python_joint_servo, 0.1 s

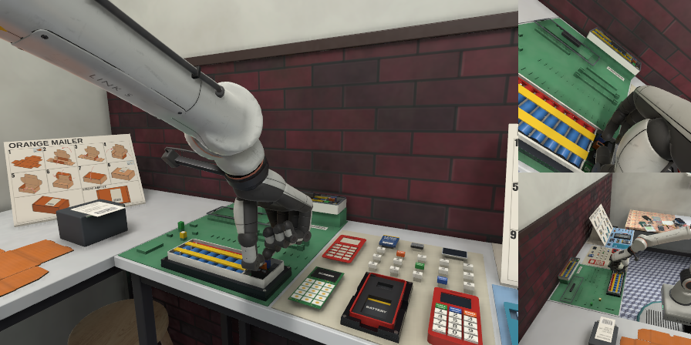R joints 1 -10 125 -6 33 -12, 553 14 31, -2 0 -100, 100 1 -2, 2, tips 24 50 155, 26 84 157, 9 62 105, -14 57 94, -30 55 84. Torso joints 291. Base. Camera 97 -271 309, 83 53 -20, 53 -85 -3
arm.servo_j([0.024, -0.177, 2.189, -0.108, 0.581, -0.209])
arm.gripper.move(0.002)
arm.move_thumb(0.024, 0.050, 0.155)
arm.move_index(0.026, 0.084, 0.157)
arm.move_middle(0.009, 0.062, 0.105)
arm.move_ring(-0.014, 0.057, 0.094)
arm.move_little(-0.030, 0.055, 0.084)
torso.move(0.291)
base.move(0.000, 0.000, 0.000)

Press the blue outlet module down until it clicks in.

arm.servo_j([0.025, -0.167, 2.210, -0.095, 0.544, -0.203])
arm.move_index(0.025, 0.083, 0.157)
arm.move_little(-0.030, 0.056, 0.084)
